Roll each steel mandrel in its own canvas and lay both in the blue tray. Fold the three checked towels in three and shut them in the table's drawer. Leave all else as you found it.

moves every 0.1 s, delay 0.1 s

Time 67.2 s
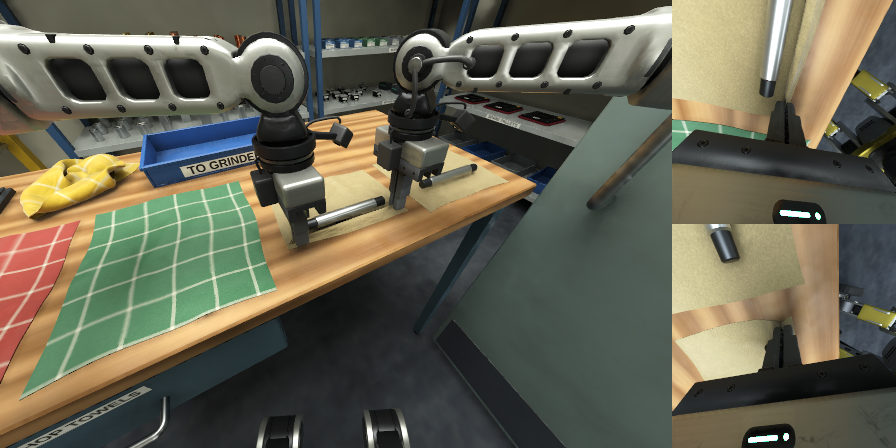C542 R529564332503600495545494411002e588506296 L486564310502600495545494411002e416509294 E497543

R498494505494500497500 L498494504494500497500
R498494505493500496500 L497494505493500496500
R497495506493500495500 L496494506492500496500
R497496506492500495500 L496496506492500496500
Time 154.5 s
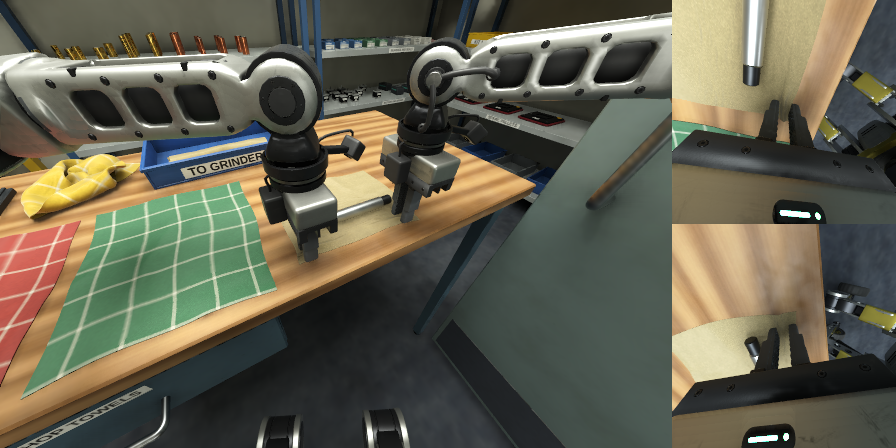C542 R530567327500600500545500411015e593504293 L489567306500600500545500411015e418515297 E497543

R499503503 L499503503
R499503503500500500497 L498503503500500501497
R499503502
R499503502500500500497 L498503502500500500497
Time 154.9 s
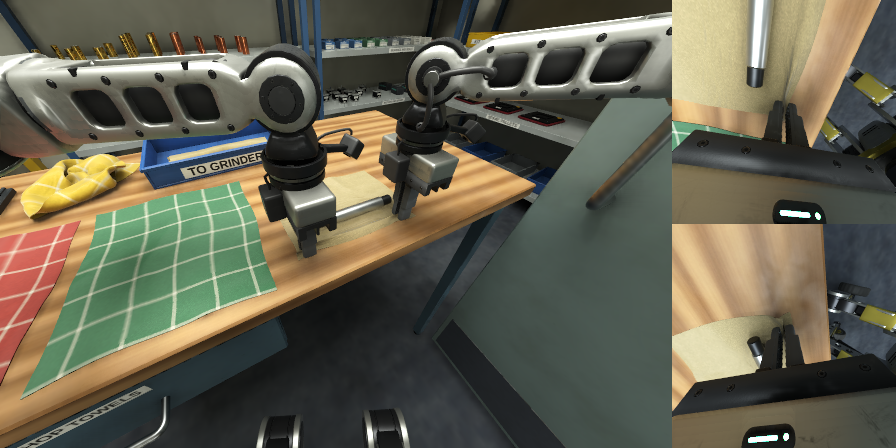C542 R530567328500600500545500411006e593504293 L489567307500600500545500411007e418516297 E497543

R498503503 L498503503
hold
L499503502
R500504501
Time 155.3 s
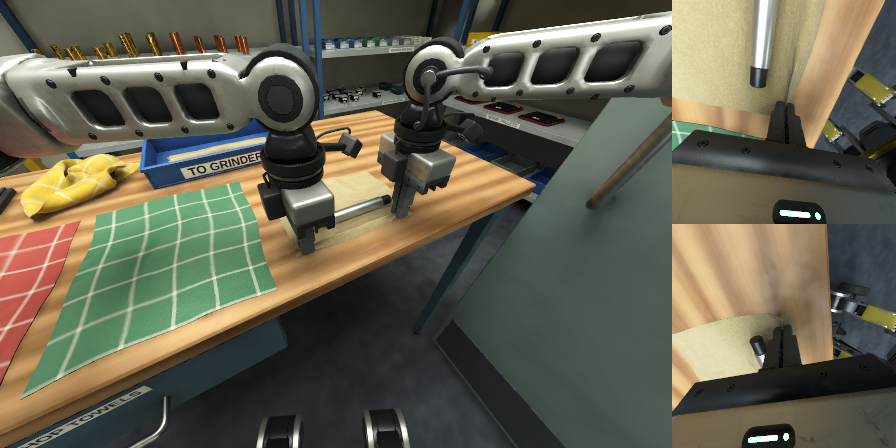C542 R529567328500600500545500411002e592504294 L489567307500600500545500411002e418516297 E497543

L499504501
R500503501
hold
L499503501
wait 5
R500504501
L499504501
R500503501
hold
L499503501
hold
hold
hold
R500504501
hold
R500503501
L499504501
hold
hold
L499503501
R500504501
hold
R500503500
hold
L499504500
hold
L500503500
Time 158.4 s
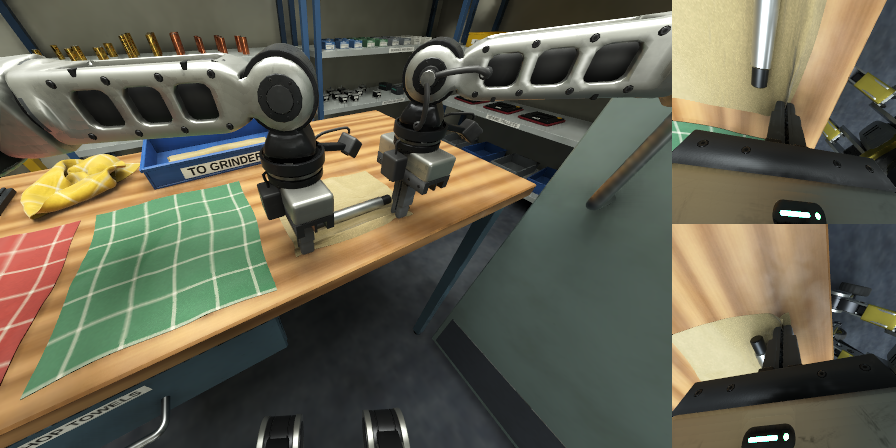C542 R529567329500600500545500411002e592504294 L489567308500600501545500411002e417516297 E497543

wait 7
L499504500
hold
L499503500
R500504501499500500500
hold
R500503500
hold
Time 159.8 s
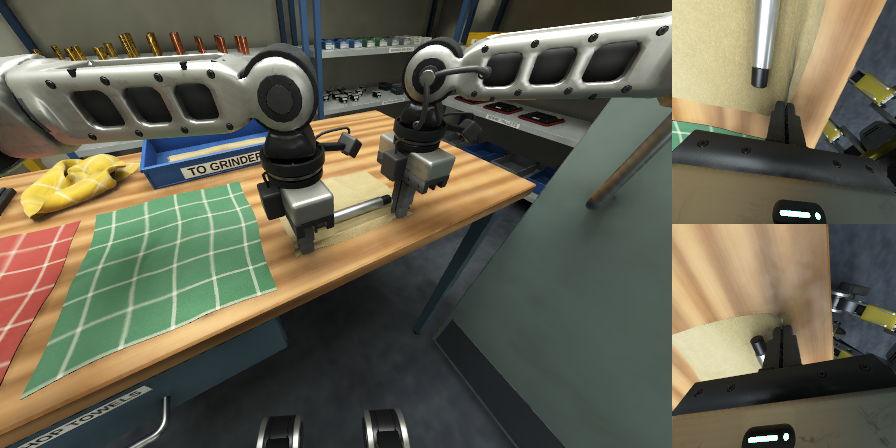C542 R529567329500600500545500411002e592504294 L489567308500600501545500411002e417516297 E497543

L500504500
hold
L499503500
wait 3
R500502501 L499502501
R500501501499500500500 L499500501499500500500
R499498502498500499500 L499497501498500500500
R498495502498500499500 L499494501497500499500
R498493502498500499500 L499493502497500499500
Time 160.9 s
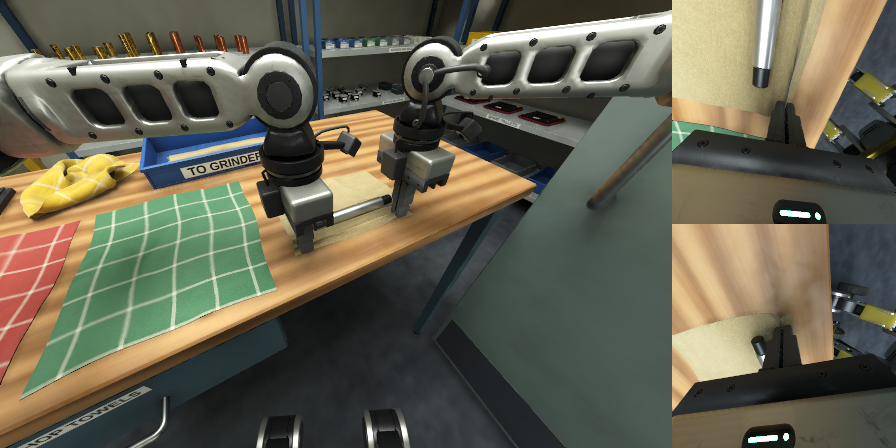C542 R529566329501600498545497411002e590504294 L488566308500600498545498411002e417516296 E497543

R499492503497500499500 L499493503497499498500
R498492504497500498500 L499493503496499498500
R498493504496500497500 L497493504496500498500
R498494504495500497500 L497493504495501497500
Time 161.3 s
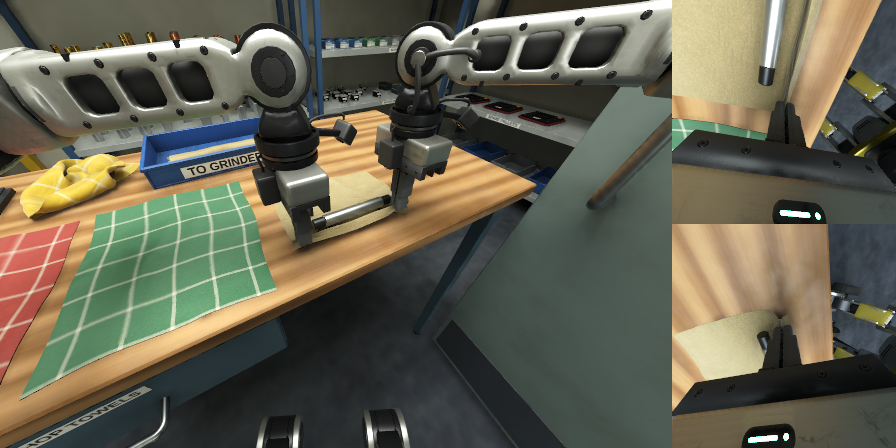C542 R529563330503600494545494411002e588503295 L488563309503600494546493411002e417516296 E497543

R498494505494500497500 L497494505495500497500
R497495506495500497500 L497496505494500497500
R496496506495500497500 L497497506495500497500
R497498506495500497500 L497497506495500497500
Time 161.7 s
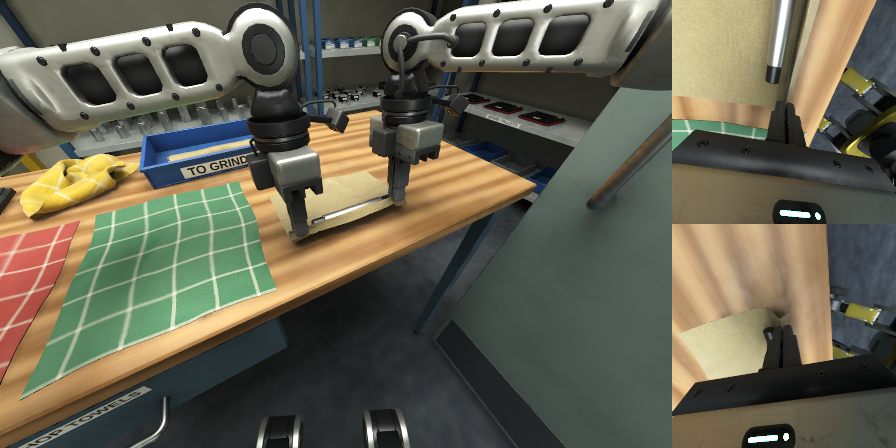C542 R527560332507599487545485412002e582502298 L487560311507599486544485412002e415517296 E497543

R497499506495500497500 L497498506495500498500
R497499506495500498500 L497499506495500498500
R496500505496500498500 L497500506496500498500
R497501505496500498500 L497501506496500498500
